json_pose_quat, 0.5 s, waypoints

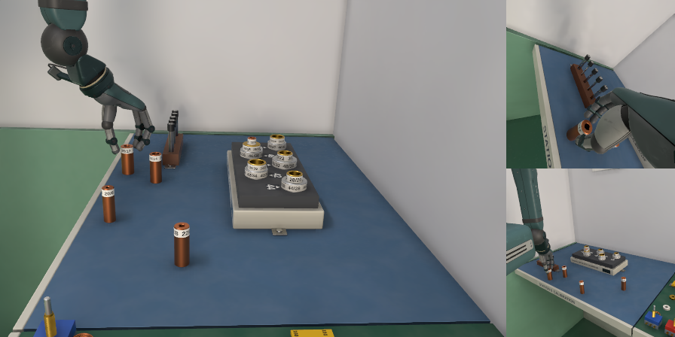R 487 122 62, 0 0 -100, 97 24 0, 33, tips 15 23 125, 24 71 125, 7 71 125. Camera 284 -807 356, 45 83 -34, 89 -46 5
{"arm": {"position": [0.487, 0.122, 0.062], "rotation": [0.001, 0.615, 0.789, 0.000], "gripper": 0.033, "thumb": [0.015, 0.023, 0.125], "index": [0.024, 0.071, 0.125], "middle": [0.007, 0.071, 0.125]}}

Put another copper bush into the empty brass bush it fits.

{"arm": {"gripper": 0.017, "thumb": [0.015, 0.029, 0.124], "index": [0.024, 0.062, 0.125], "middle": [0.006, 0.062, 0.125]}}
